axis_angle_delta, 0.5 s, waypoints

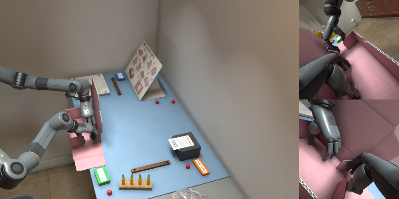R 571 -73 907, 10 1 -99, 98 17 10, 31, tips 17 23 124, 26 70 125, 6 71 124, -15 71 121. L 584 72 878, 2 0 -100, -7 100 0, 69, tips 17 -4 124, 28 -90 125, 6 -89 124, -17 -91 121. Base. Camera 468 -1267 2059, 27 75 -60, 95 -31 4

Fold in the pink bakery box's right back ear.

right position: 1.9 2.4 -0.5; rotation: 0.14 -0.99 0.00 4.7; gripper: 3.2; thumb: 0.0 0.0 0.0; index: 0.0 0.0 0.0; middle: 0.0 0.0 -0.1; ring: 0.0 0.0 0.0
left position: 0.0 0.3 -1.2; rotation: 0.17 0.98 0.09 0.6; gripper: 7.1; thumb: 0.0 0.1 0.0; index: 0.0 -0.1 0.0; middle: 0.0 -0.1 0.1; ring: 0.0 0.0 0.0
base: 0.0 0.0 0.0
